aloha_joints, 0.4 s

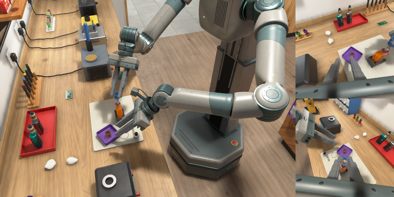R joints 45 4 -37 102 -152 88 12, 713 72 164, 55 44 -71, 62 -78 0, 24. L joints 69 47 -79 96 -122 44 25, 774 206 103, 60 -37 -71, -52 -85 0, 36. Torso joints 813. Base. Camera 967 819 881, -34 -63 -70, -86 51 -4
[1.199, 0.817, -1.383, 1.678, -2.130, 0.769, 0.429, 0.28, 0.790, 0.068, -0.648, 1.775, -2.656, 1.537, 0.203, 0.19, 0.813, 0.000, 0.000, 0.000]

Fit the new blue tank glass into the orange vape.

[1.199, 0.817, -1.384, 1.678, -2.131, 0.769, 0.430, 0.28, 0.788, 0.066, -0.650, 1.769, -2.660, 1.528, 0.201, 0.12, 0.813, 0.000, 0.000, 0.000]
